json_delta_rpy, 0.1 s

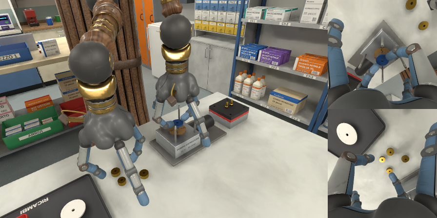R 643 33 74, 0 0 -100, -40 92 0, 67, tips 0 -43 179, 141 0 162, 0 43 178, -143 0 160. L 534 231 95, 0 0 -100, 40 -92 0, 31, tips 0 26 162, 128 0 170, 0 -25 162, -132 0 169. Camera 1040 97 472, -84 15 -52, 21 98 -5

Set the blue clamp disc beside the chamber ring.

{"right": {"index": {"index_x": -1.3, "index_y": 0.0, "index_z": 1.1}}, "left": {"position": {"x": -0.7, "y": 1.8, "z": 12.6}, "grip": 0.08, "index": {"index_x": -2.4, "index_y": 0.0, "index_z": 1.0}}}
